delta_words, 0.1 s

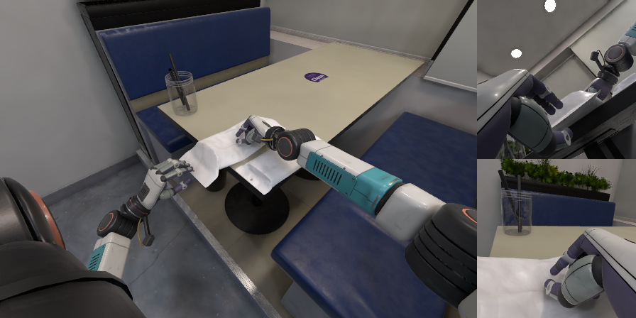R 2 402 512, -63 73 27, -4 -37 93, 0, tips 15 37 122, 16 59 122, 6 36 87, -9 31 78, -18 32 70. L -146 427 372, 74 21 64, -16 98 -14, 31, tips 15 -25 122, 21 -71 123, 4 -71 123, -12 -71 120, -28 -71 108. Camera 656, 0 70 71, 100 0 0

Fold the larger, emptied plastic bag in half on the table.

R down 4 tipaway 0 open 3t496493502i500500501m500501500r500499500l501500501 L right 13 up 4 away 11 tipaway 0 close 2t500498500i500502500m500501500r500501500l500500499
